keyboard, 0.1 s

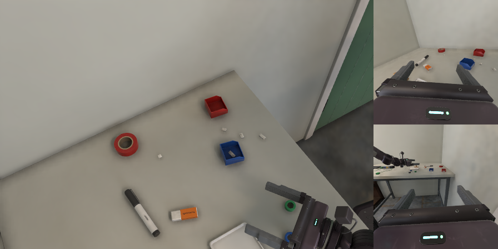R 641 715 731, -93 7 -37, -37 -10 92, 110. L 105 729 265, -88 7 46, 47 25 85, 110. Camera 825, -6 83 55, 100 7 0

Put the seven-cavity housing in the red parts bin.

L> f1 w3 k1 l1 x40
